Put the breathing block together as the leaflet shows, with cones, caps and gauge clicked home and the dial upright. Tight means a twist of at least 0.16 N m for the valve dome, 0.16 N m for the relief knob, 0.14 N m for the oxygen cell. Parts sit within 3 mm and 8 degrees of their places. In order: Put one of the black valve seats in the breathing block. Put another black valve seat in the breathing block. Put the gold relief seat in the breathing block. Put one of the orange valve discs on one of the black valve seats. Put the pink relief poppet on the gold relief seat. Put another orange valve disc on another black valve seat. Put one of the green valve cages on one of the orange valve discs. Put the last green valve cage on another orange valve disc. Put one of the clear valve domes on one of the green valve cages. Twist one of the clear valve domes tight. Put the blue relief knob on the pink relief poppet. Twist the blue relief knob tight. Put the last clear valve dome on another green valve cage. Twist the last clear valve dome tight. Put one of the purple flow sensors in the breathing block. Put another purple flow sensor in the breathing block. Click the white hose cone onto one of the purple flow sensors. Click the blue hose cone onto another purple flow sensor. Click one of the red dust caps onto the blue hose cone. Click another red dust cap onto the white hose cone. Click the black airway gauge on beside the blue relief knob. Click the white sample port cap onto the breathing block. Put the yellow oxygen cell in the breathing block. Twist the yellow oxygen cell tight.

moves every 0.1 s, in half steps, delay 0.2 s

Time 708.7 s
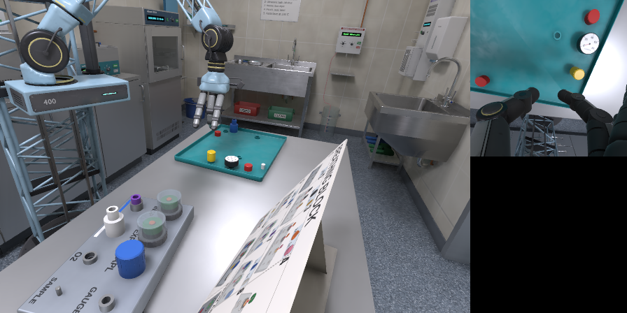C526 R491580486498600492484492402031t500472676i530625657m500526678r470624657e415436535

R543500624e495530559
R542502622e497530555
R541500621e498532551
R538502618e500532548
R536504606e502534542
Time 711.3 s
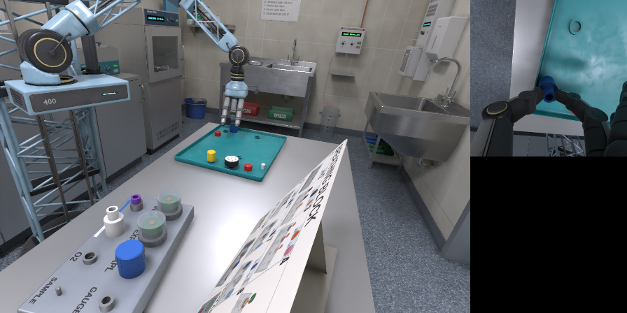C526 R510597543498600492484492402015t500480675i530621661m500518677r470620661e419458563

Ri500492506r500492505
R498500499i500492505r500492505
R498490499i500495503r500492505
R498476499r500492505
R498446495i500496502r500492504
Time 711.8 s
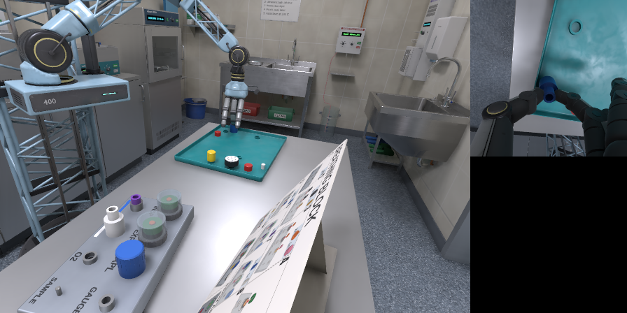C526 R510597543498600492484492402014t500481675i530609670m500518677r470607670e419458563

R495420487500502500500e472462490
R488408460500506500500i500495502r500496502e467450480
R476416434499510502500i500495502r500497501e467446469
R468442404499512502500i500495502r500497501e478450458
R460468388500514500500i500495502e488460456
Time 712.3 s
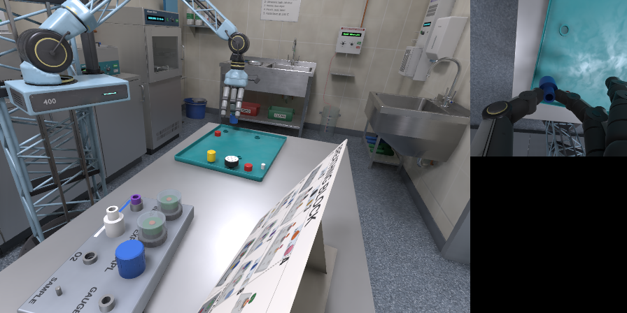C526 R508582540499600492482492402014t500481675i530602673m500518677r470597675e413450560

R457488380500514500500e497468455
R457496376499516502500e504474454
R456500378499516502500e508480454
R458500376500516500500e508482454
R458500378500516500500
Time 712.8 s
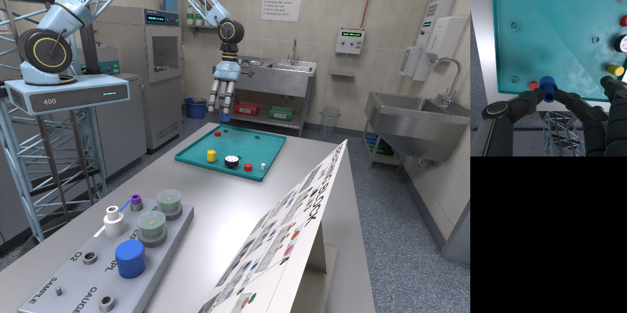C526 R499574512497600493470492405014t500481675i530595676m500518677r470594676e410439548

R458498378499516502500
R458500378497516501500
R457500380497516501500
R457498380500514500500
R456498378500514500500e520496448
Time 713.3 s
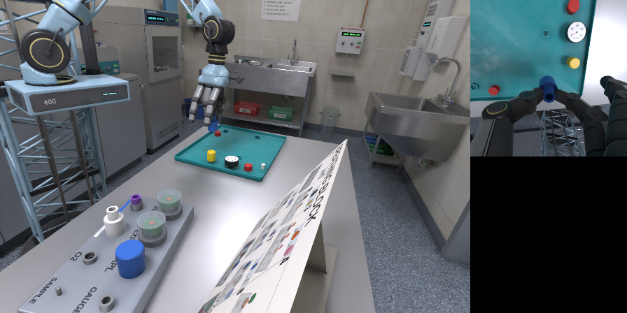C526 R489574483496600494458493410014t500481675i530595676m500518677r470594676e413435535

R458500376498516499500
R457500380497516501500
R457500380499516502500
R456500378500516500500
R456500378498516499500
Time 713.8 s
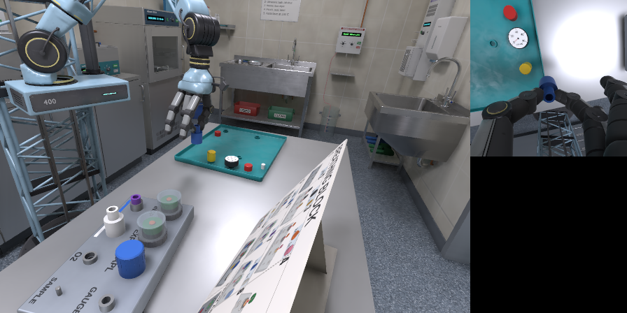C526 R477574448495600494445492417014t500481675i530595676m500518677r470594676e418434520

R458498378498516499500e528514438
R458498378499516502500
R458500378499514502500
R456500378498514499500
R458498378498516499500
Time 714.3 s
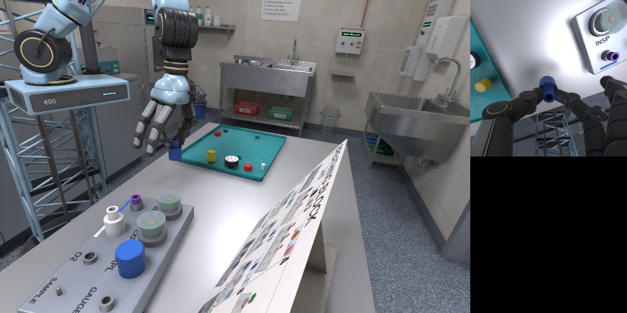C526 R466574417494600495433492426014t500481675i530595676m500518677r470594676e425436502

R458498383498516499500
R463502391498514499500e521528429
R469506413498510499500
R478512443500508500500
R490516472
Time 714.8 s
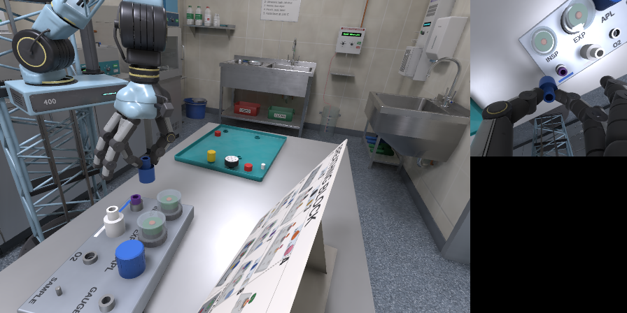C526 R456574386494600496424492435014t500481675i530595676m500518677r470594676e431442482

R498518490
R500512500
hold
hold
R498508499
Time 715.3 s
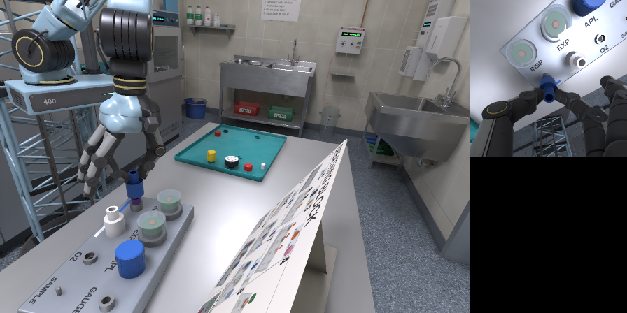C526 R453578378493600496422492438014t500481675i530595676m500518677r470594676e433445475

R498520499
R500524500
R501522498
R500516500
R500512500
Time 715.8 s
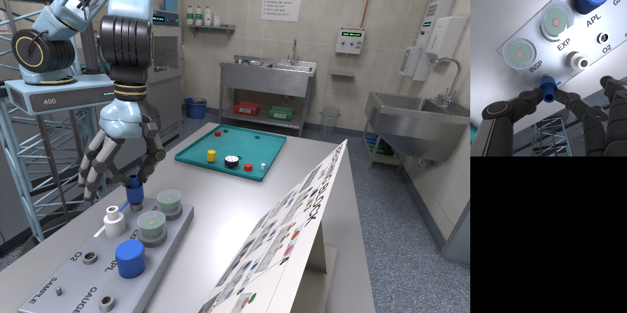C526 R452581378493600496422492438014t500481675i530595676m500518677r470594676e434447474

hold
R500502500
hold
hold
R500506500
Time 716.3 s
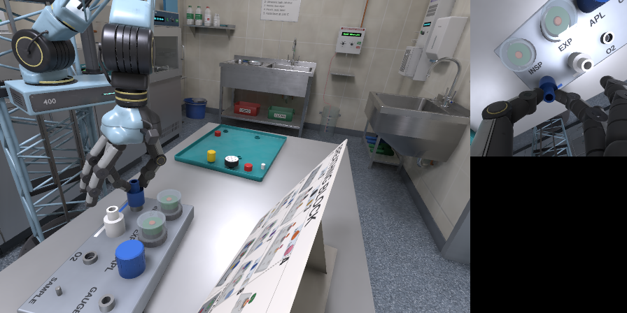C526 R453584378494600496422492438014t500481675i530595676m500518677r470594676e435448473

R500514500
R498518499
R498516499
R498518499
R500520500
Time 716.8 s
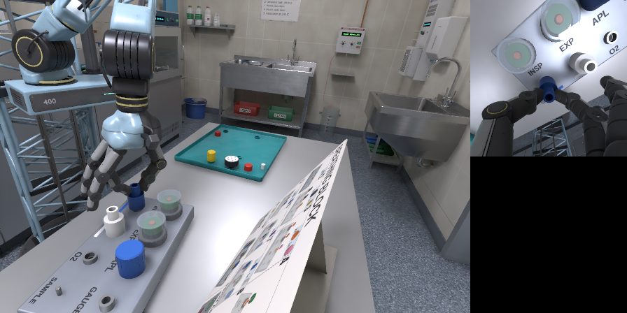C526 R453587378493600496422492438014t500481675i530595676m500518677r470594676e436449473

R500520500
R500522500
R500522500
hold
hold
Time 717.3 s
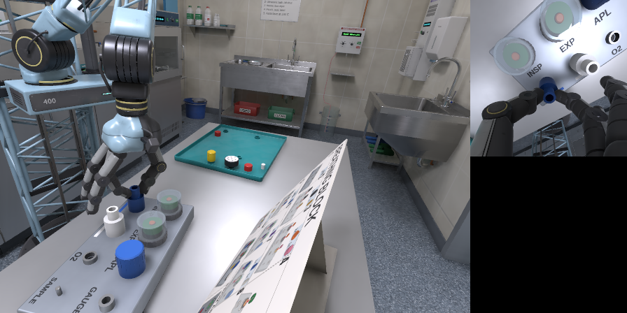C526 R453588378494600496422493438014t500481674i530595676m500518677r470594676e436450471

R500510500t500511496m500482493
R500500500t500501500m500499500
R500498500t500499500m500500501
R500494500m500500499
R501486498t500500499m500500499
R500476500t500502499m500498499
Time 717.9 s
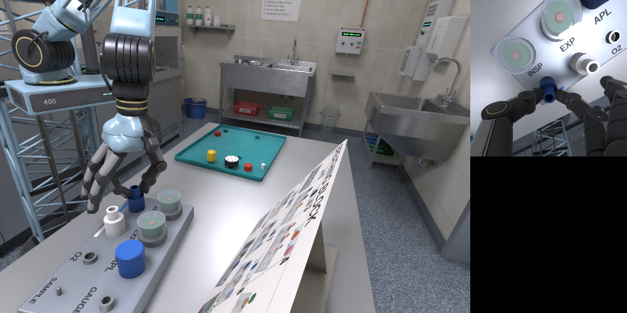C526 R453588378494600496422493438017t500479675i530595676m500520677r470594676e436450472

R501464503t500498500m500501500e494488519
R508460508t500493500i500510495m500506500r500510495e494488524
R526474526t500490501i500517491m500509501r500517491
R546490545i500517490r500517491
R567500567500498500500t500495501i500516489r500516490
